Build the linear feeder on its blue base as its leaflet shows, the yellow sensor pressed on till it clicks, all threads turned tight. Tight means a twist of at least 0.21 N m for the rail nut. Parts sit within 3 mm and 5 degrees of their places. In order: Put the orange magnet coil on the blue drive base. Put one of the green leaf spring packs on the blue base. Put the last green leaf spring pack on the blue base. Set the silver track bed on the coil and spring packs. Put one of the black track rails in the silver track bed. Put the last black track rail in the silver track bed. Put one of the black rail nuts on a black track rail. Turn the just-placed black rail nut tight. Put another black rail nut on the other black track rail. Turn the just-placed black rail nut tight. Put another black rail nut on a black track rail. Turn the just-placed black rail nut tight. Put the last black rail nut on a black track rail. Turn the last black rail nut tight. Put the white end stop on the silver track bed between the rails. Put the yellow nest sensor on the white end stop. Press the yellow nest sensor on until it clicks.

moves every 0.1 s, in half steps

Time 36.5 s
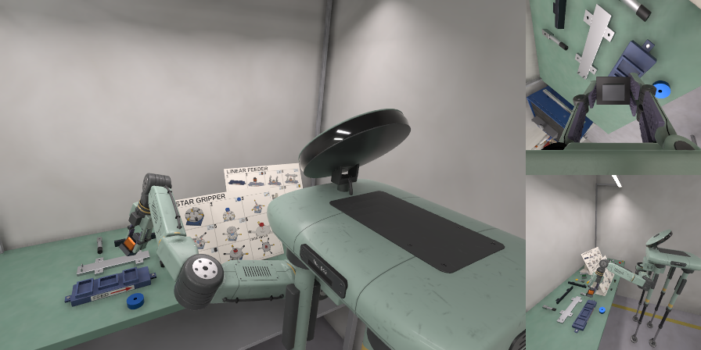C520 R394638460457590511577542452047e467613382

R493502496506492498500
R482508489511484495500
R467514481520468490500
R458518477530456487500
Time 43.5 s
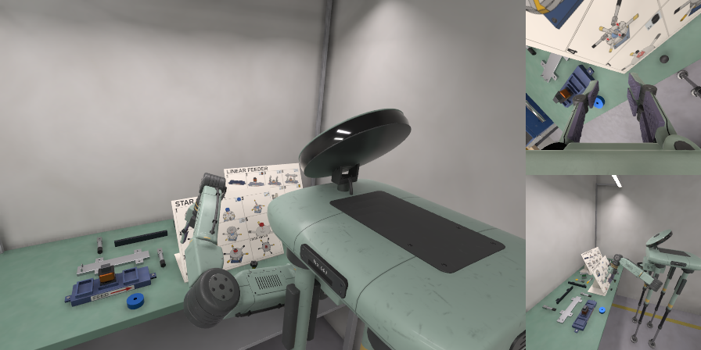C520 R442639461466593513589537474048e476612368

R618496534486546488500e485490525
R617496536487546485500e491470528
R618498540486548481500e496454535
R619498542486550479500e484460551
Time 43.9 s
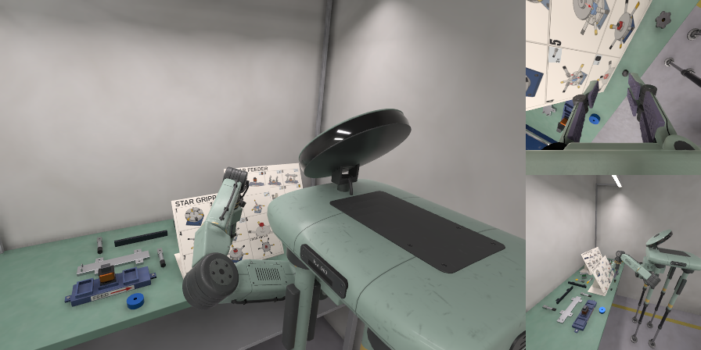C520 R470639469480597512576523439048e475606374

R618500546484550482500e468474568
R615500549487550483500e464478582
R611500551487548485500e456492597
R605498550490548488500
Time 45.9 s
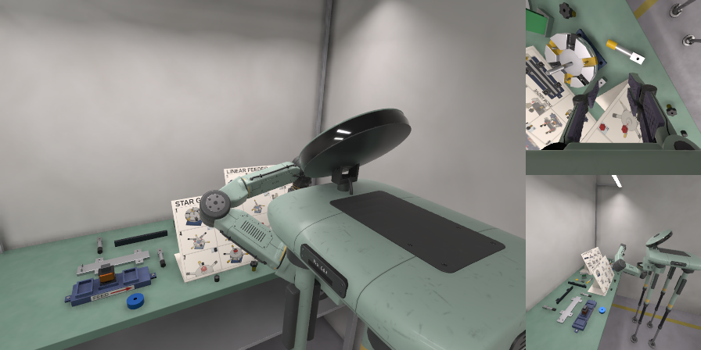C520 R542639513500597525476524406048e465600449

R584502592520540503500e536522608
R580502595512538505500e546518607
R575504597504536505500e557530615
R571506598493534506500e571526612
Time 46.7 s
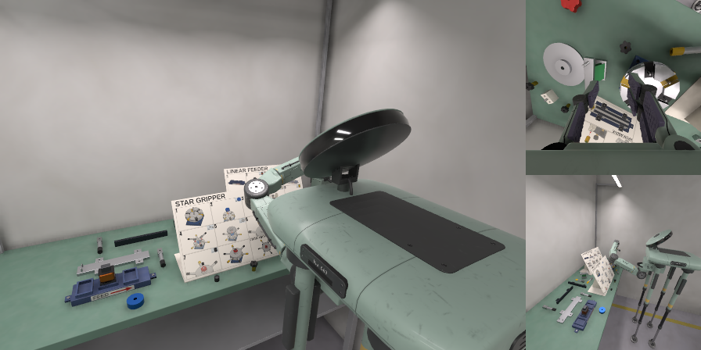C520 R572641554503600509433509427048e498607495

R544510591479522506500e615496558
R534504571487514504500
R521504544494508502500
R507502523501504502500
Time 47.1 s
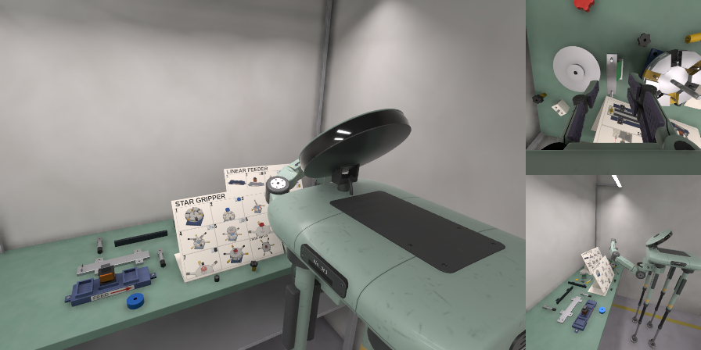C520 R579642567501600499425500433048e518607504

hold
hold
hold
R500500500
hold
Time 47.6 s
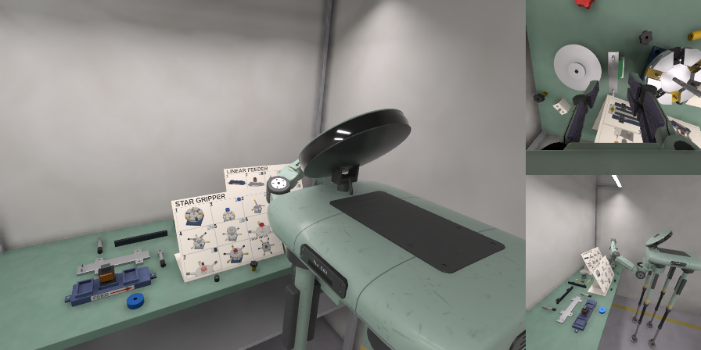C520 R578642567500600500425501433048e518607504

hold
R500508500500500500496
R500518500
R501534502
R501546502500500500494
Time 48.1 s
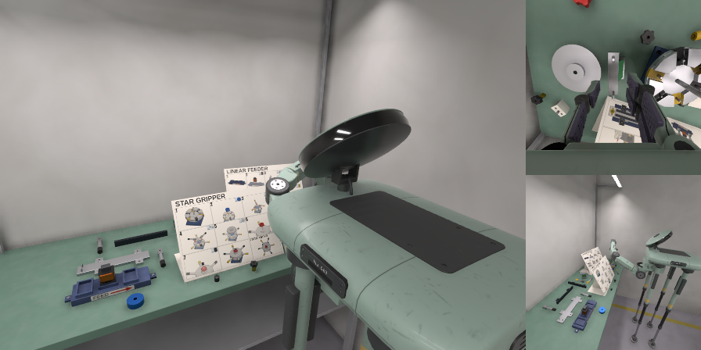C520 R578646567500600500425501433044e517609505

R500554500
R500552500498500501493e488520501
R500544500
R500534500500500500500
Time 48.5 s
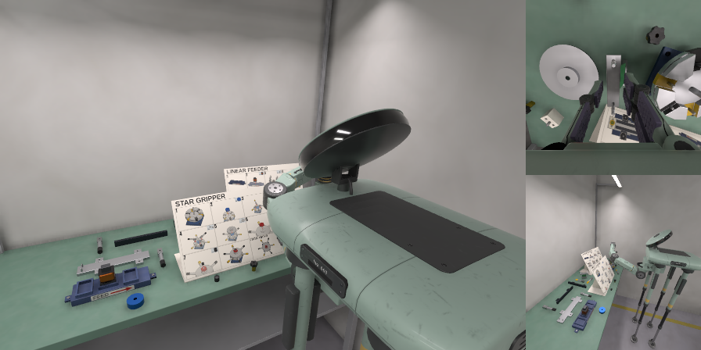C520 R578657567500600500425500433034e515614506

R500522500
R500510500
hold
hold
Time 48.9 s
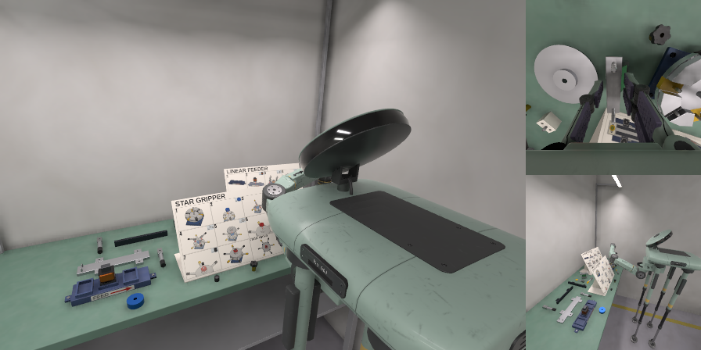C520 R579660567500600500425500433034e514616506

R500500500
hold
R500500500500500500466
hold
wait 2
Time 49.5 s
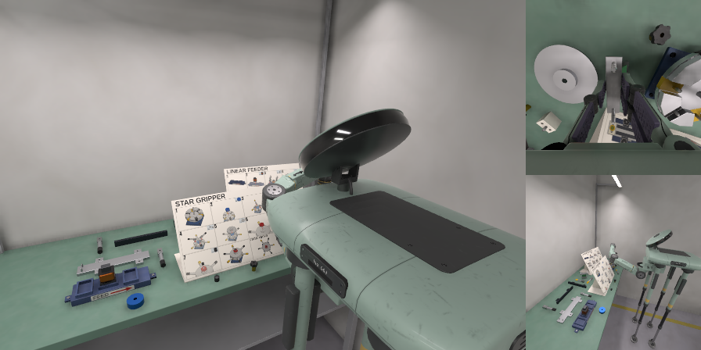C520 R579660567500600500425500433022e514616506

hold
hold
hold
hold
R500492500
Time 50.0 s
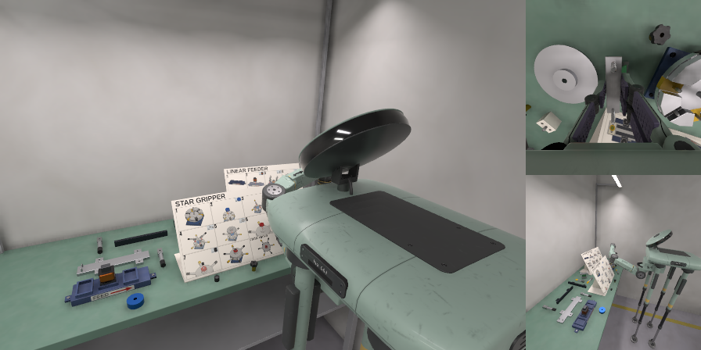C520 R578660567500600500425500433022e514616506

R501482496
R504464480502500499500
R510448462504500499500
R516436435508500498500e470464476
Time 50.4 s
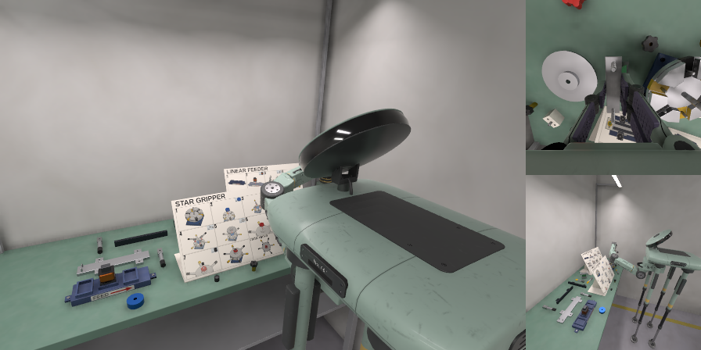C520 R580653562501600502426502433022e513613504

R521434415510500497500e463454467
R521436402513500496500e455456461
R519438396515500494500e455462459
R516440391514500492500e452468458
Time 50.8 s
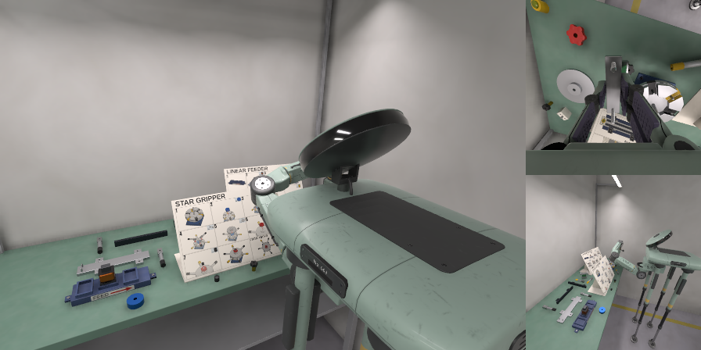C520 R584642544504599512426511434022e503604497

R509444391514502492500e455466455
R505450390511502495500
R500452387507500496500
R494454387501502498500
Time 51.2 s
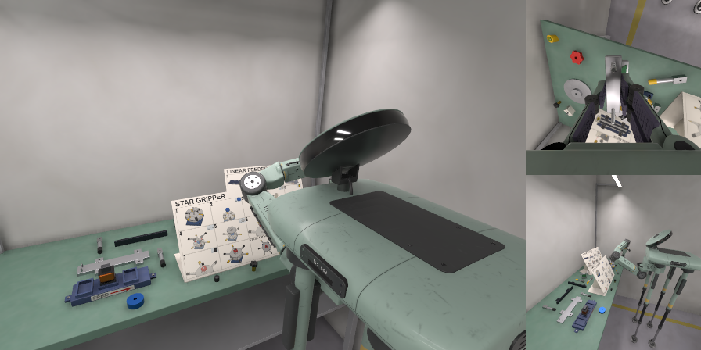C520 R584630518509597521426521436022e495598488

R485460388494502500500
R475464387485502505500
R466470387479502508500e485480471
R457474390478504511500
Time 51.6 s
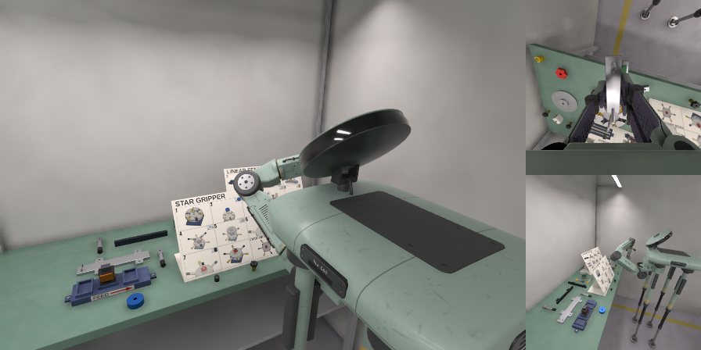C520 R578624493505599511424511435022e491594481

R447478393478504511500
R435484400483504507500
R424488406489504505500
R414494415493504504500
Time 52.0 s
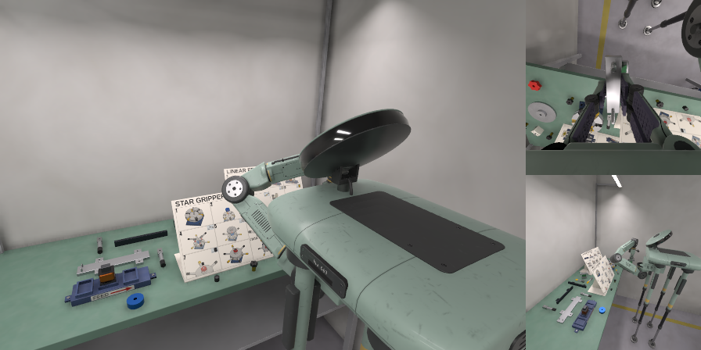C520 R564621473500600501422501437022e482595473

R409498427496504501500
R400500438498504501500e422550421
R394502444498504501500e418542378
R399504455496504501500e426532349
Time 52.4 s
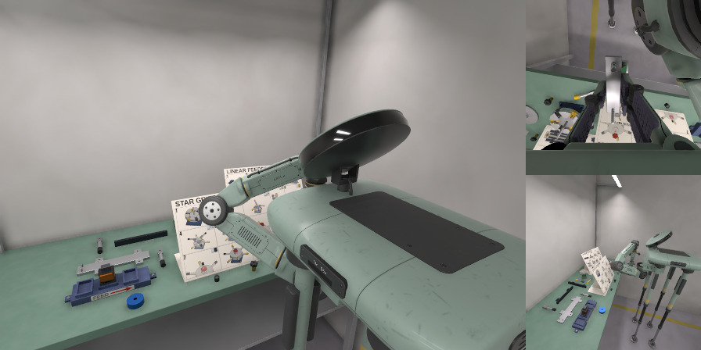C520 R542623460501600501421501439022e466605456

R406504465498504501500e443520315
R409504473498504501500e469508290
R406504478498504501500e498504282
R404504480501504502500e524504301
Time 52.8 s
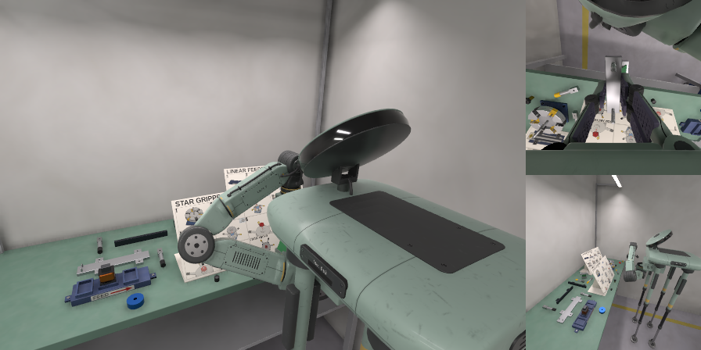C520 R523625454501600499419500442022e458609414

R396506487501504502500e544504318
R386508488501504502500e557504339
R381508492500504500500e555504377
R386508496501504502500e543504419
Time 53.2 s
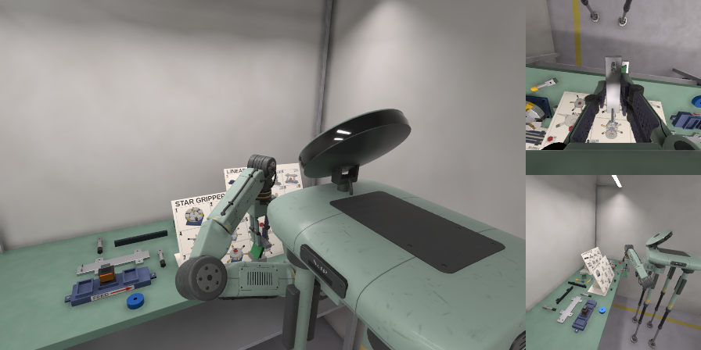C520 R502627452501600500417501444022e468610381

R425504499e524502460
Re509500487
hold
R500494500500500500500
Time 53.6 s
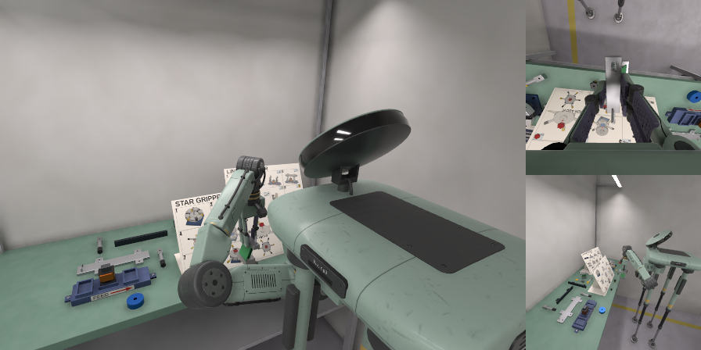C520 R493628452500600500417500445022e471611376

R490496501e503498495
R451502504501502504500e524484474
R406508505503504510500e547466455
R383510506505504515500e561452451
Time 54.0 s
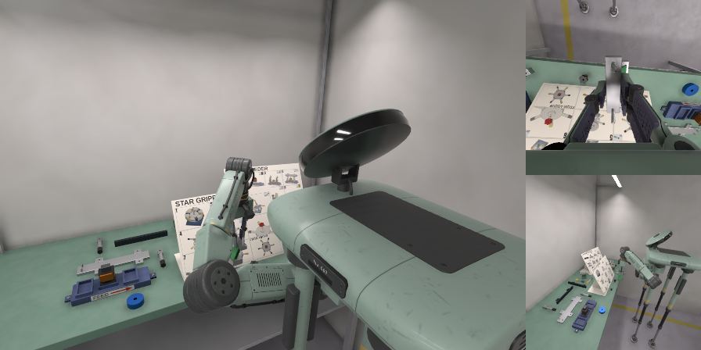C520 R479630453496600501416498446022e476608372

R376508505509504522500e543470469
R379508509508504527500e509502489
R378510511507504525500e488520501
R378512511504504520500e479520513
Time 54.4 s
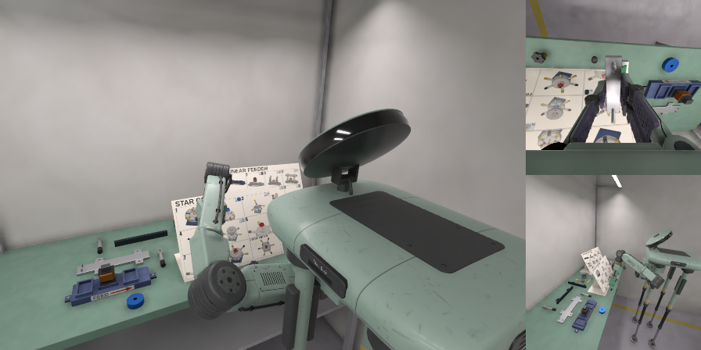C520 R454633455480598507415487448022e480606368

R381510512502504514500e475518520
R379512513e469514530
R381514512498502501500e464510542
R383516512493502492500e458506556
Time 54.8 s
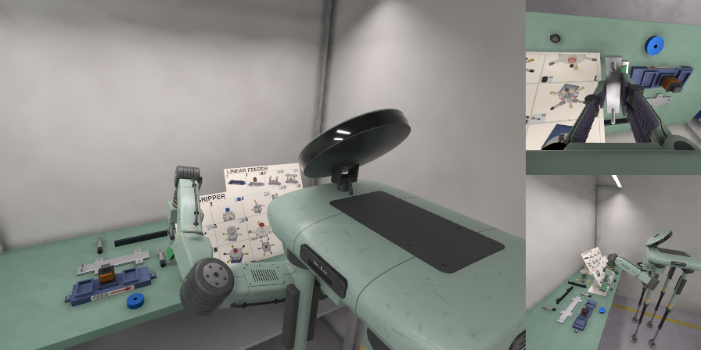C520 R428636458479598507414485450022e473610374

R384518509494504485500e455506567
R383520507493504483500e452510579
R385524505492502481500e455510588
R392528503495502483500e460508591
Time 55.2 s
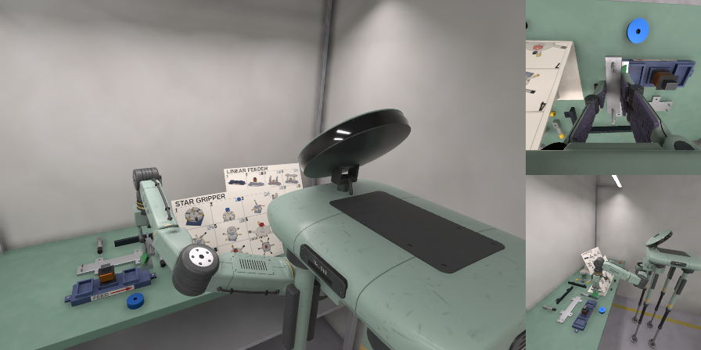C520 R406641459492600502412494453022e463612391

R402528500496502487500e469510586
R430524498496502493500e478510567
R456520499e487508541
R479514500498500501500e495506518
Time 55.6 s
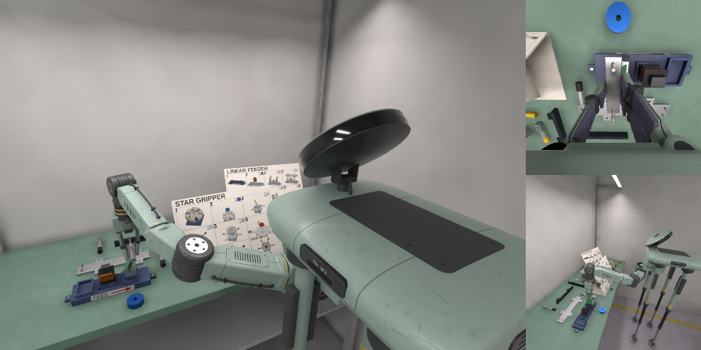C520 R390648459500600500411500454022e458614405

R494510500e501504502
R501506502
R501502502
hold
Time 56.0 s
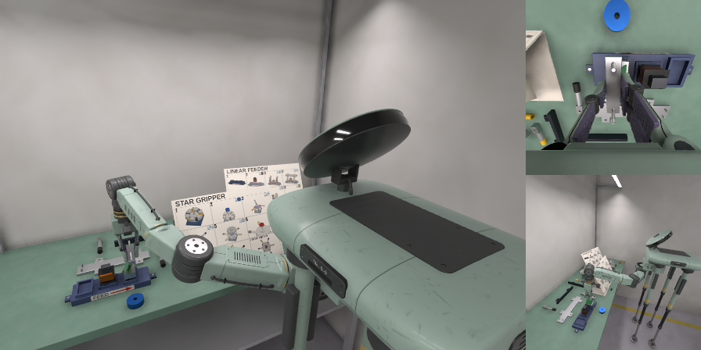C520 R390650459500600499411500454022e458615406

hold
R502496499
hold
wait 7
R500498500
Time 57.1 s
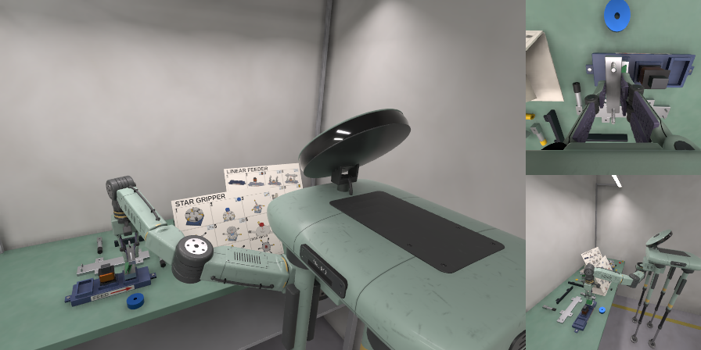C520 R390650459500600499411500454022e458615406

R500502500502502501500
R500506500
R502506499500500500500
R502508499
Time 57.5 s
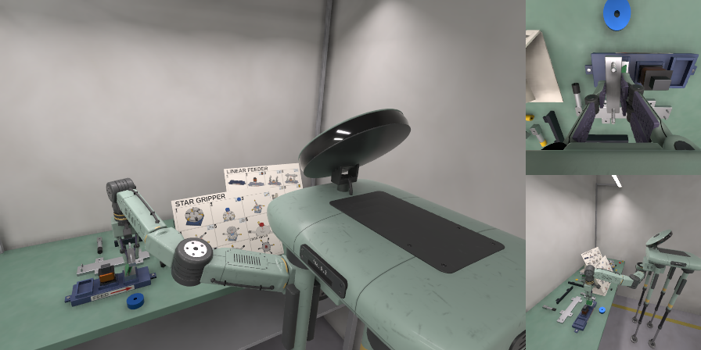C520 R390652459500600500411500454022e457616405

R500510500
R500508500
R502504499
hold
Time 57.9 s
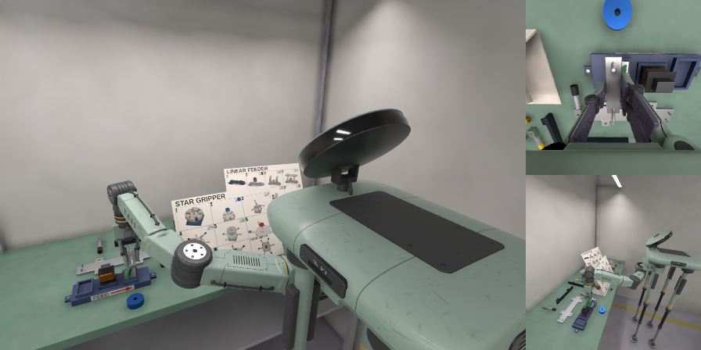C520 R390654459500600500411500454022e457618404

hold
R500498500
hold
hold
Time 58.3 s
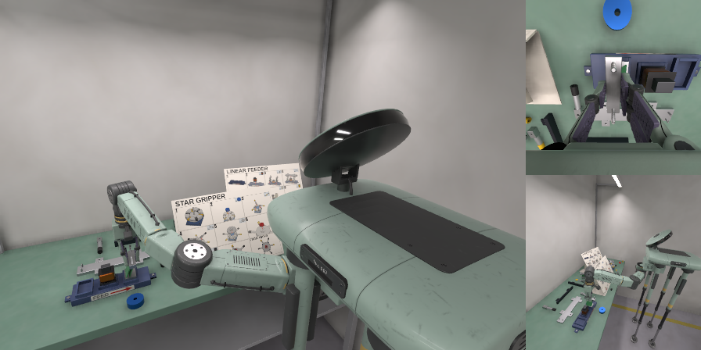C520 R390654459500600500411500454022e457618404

R500500500500500500514
hold
hold
R500502500
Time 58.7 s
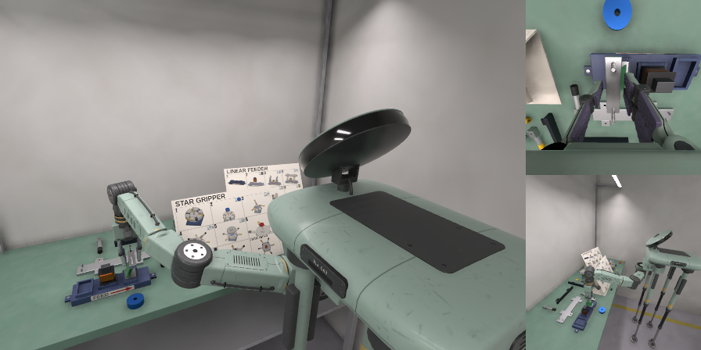C520 R390654459500600500411500454036e457618404

hold
hold
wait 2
R500494500
R500484500
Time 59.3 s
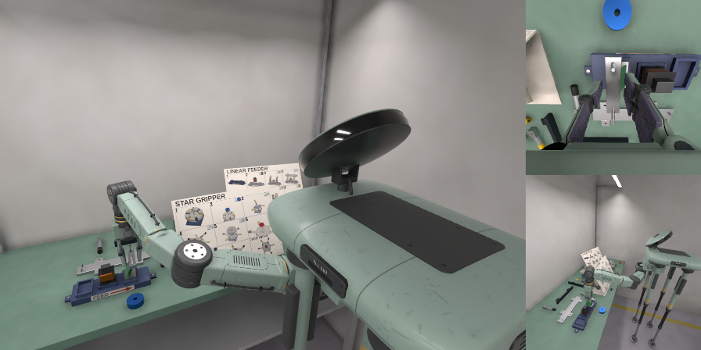C520 R390653459500600500411500454036e457618404

R502466499
R504448501501502502512
R515432508503510512500e513462488
R527426515504518522500e522460462
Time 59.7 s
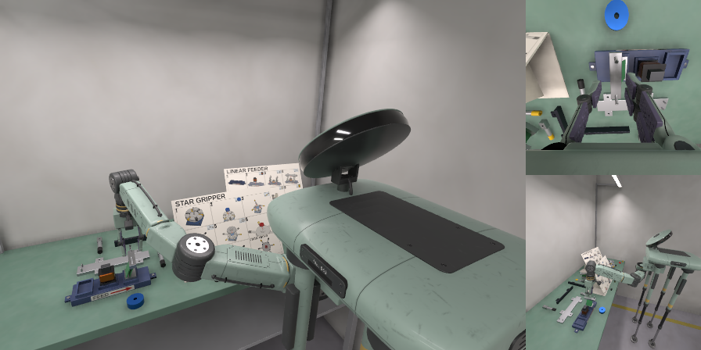C520 R392642460495600502409496458042e459613404

R545426524506530536500e530468433
R562434534507540544500e536478418
R572444537504546543500e535484427
R572452537500544535500e528486448
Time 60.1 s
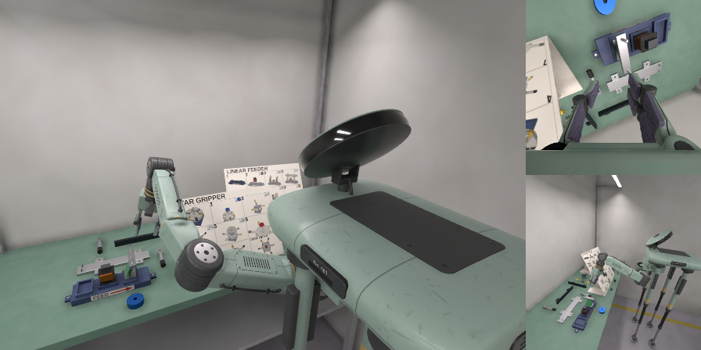C520 R405628467467594511406468486048e466607389

R553466530499532523500e518490470
R533480519500520513500
R515490510
hold
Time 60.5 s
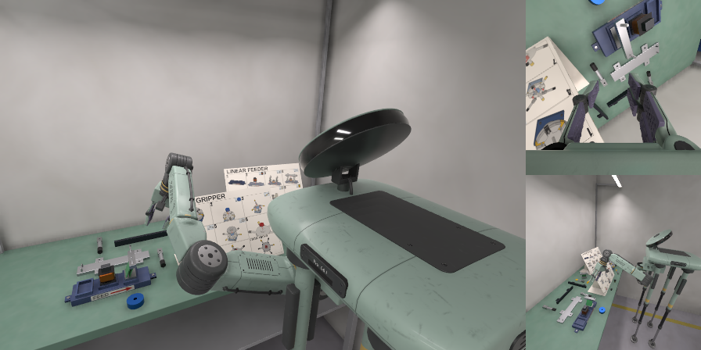C520 R412624470460590515409460497048e468606385

R501500502
hold
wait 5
B501501501
B504505503
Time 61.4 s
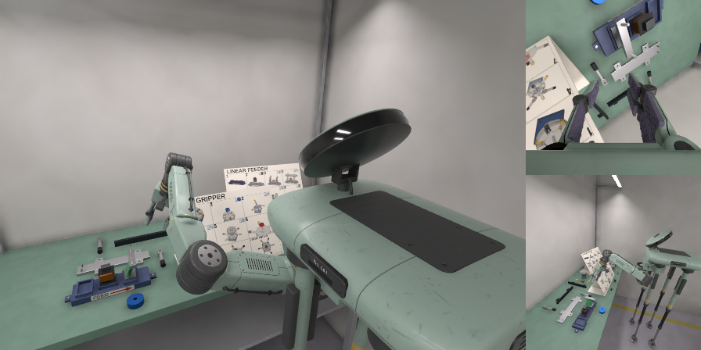C520 R411624470460591515408460497048e468606385

B509511506
B514517510
B518522513
R498502501 B522527516
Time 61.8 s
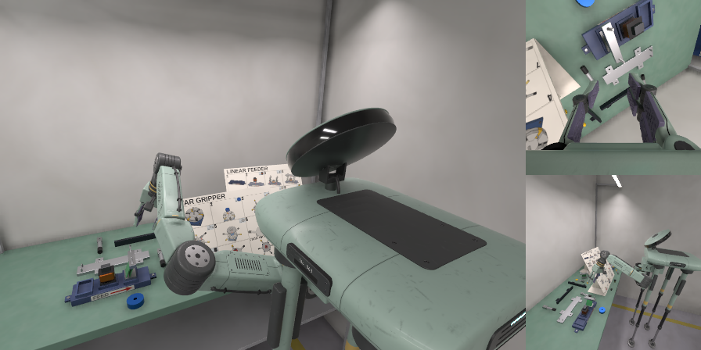C520 R403624468460590514408460495048e460606384

B526532519
B529535521
B531538522
B533541523
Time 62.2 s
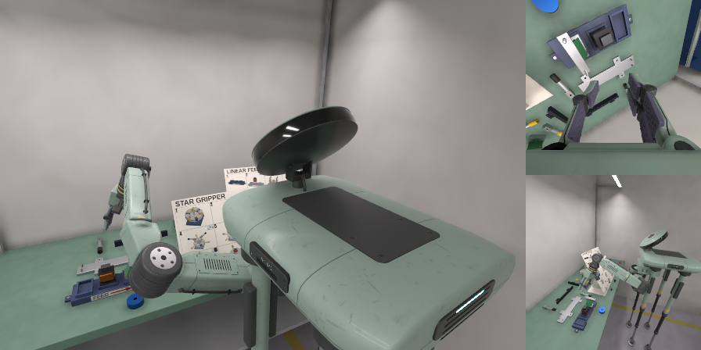C520 R377624462459591511409460489048e440606381

B534543525
B535544526
B535543526
R502498499 B534543525
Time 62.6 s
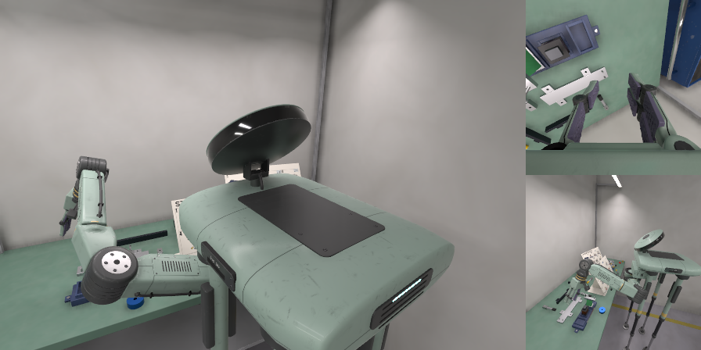C520 R351624453459591509410460483048e417606376

B534542524
B531538522
B529536521
B526532519
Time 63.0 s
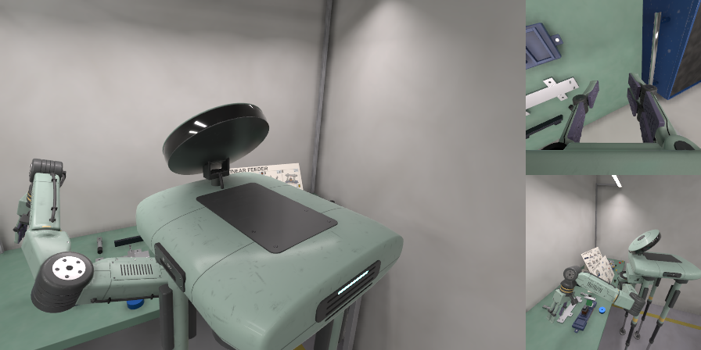C520 R321624440458591505411460476048e396606370

B522527516
B518522514
B514517510
B509511506
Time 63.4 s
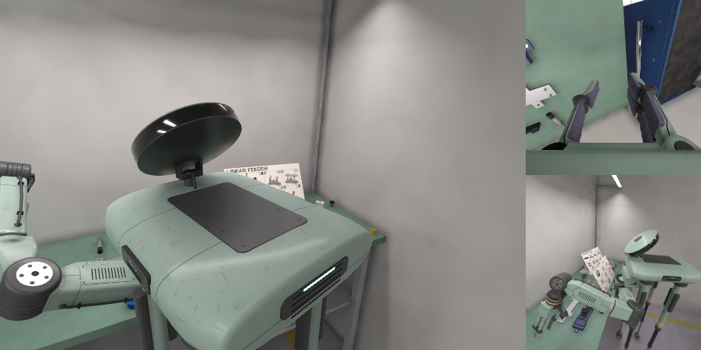C520 R306625432458591504412461473048e384606365

B505506503
hold
hold
R512500511498504501500
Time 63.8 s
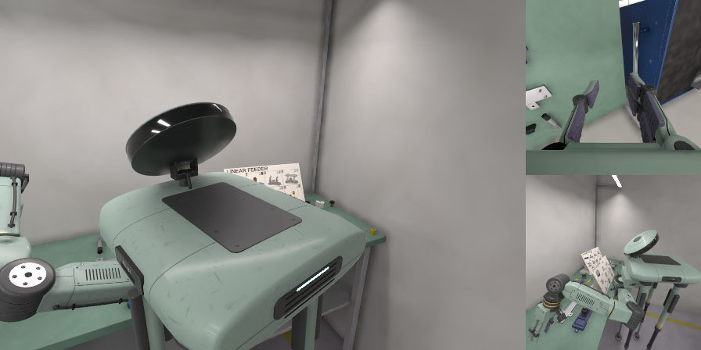C520 R304624431458591504413460472048e382606365

R526504524498508499500
R549506544496514499500
R567508564493522498500e499492504
R581508576493530498500e497490509
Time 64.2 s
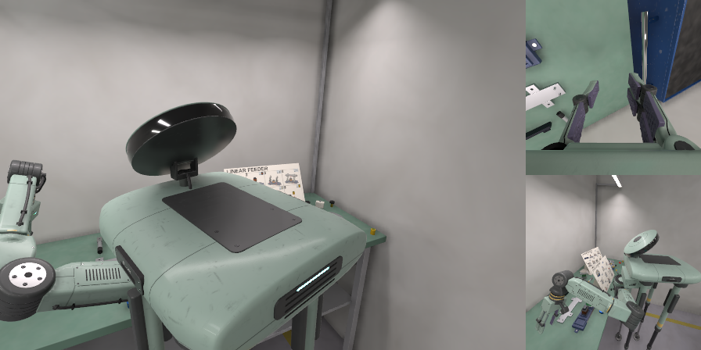C520 R313625440459591505410460483048e381605365

R586510579495534497500e491494513
R589510582495538497500e486500517
R590508586495542497500e480498525
R589508582493544496500e476496532
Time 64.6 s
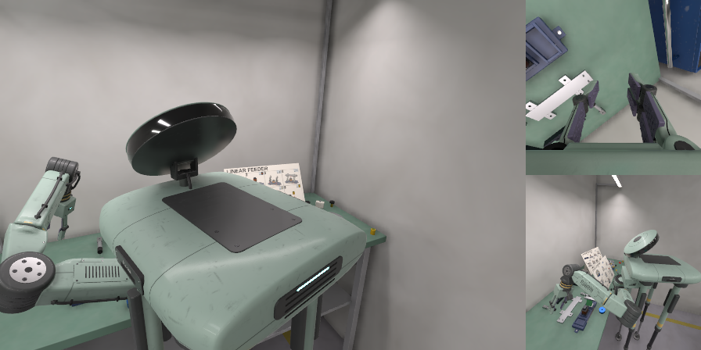C520 R332627457461592512409460509048e379604369

R589508582491546497500e474492539
R589508582491548497500e470494546
R590506584493550496500e468494553
R589506582493552498500e469492557
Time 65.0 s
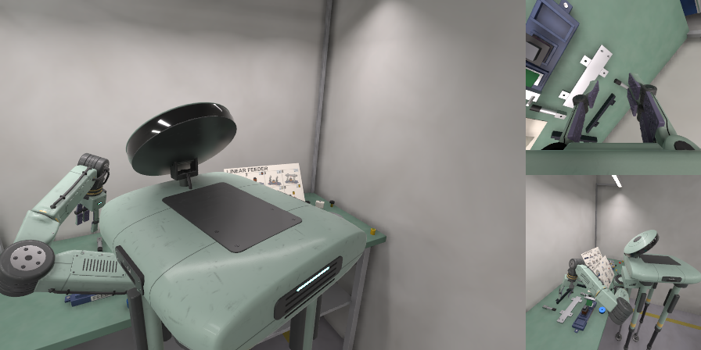C520 R349629472467593517415463538048e373602379

R587508583492552500500e469492563
R589508582492552502500e469492572
R590508584494552502500e470492576
R590506584496554501500e473492579
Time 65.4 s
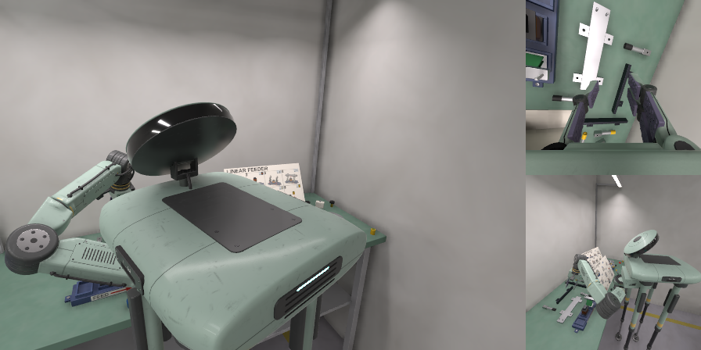C520 R370630492475594523439466572048e367600393

R590508584497554503500e467510593
R589510582497554505500e465526606
R589510582500552506500e475518605
R589510582500550506500e490502599
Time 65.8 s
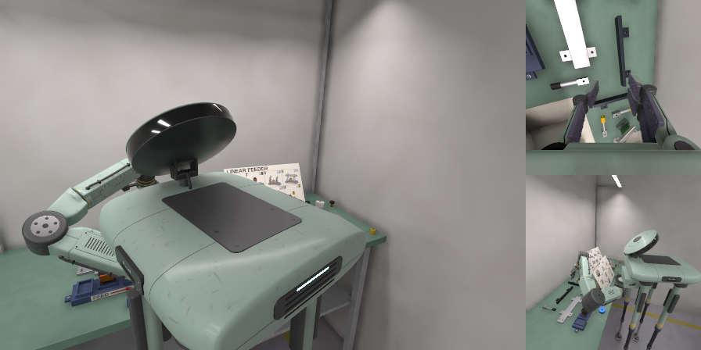C520 R389632509482594529473467590048e361602415

R588512580500548508500e499496596
R587512581502548508500e497520609
R587514581502546506500e501530615
R587516581497544503500e517516614
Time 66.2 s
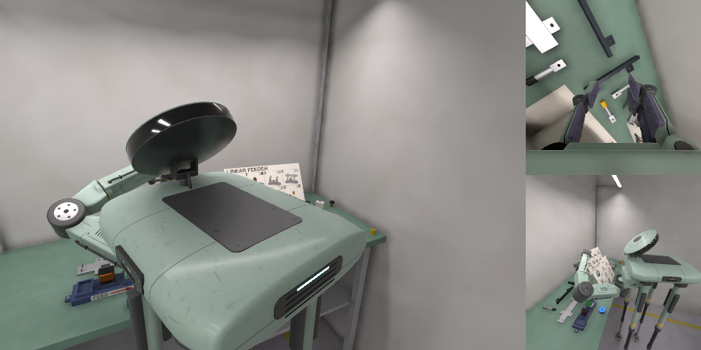C520 R408635526488593535508466594048e361605438

R588518578488542501500e534500615
R588520580475540499500e551496629
R586524579463536496500e568498638
R582524572462532497500e580502631
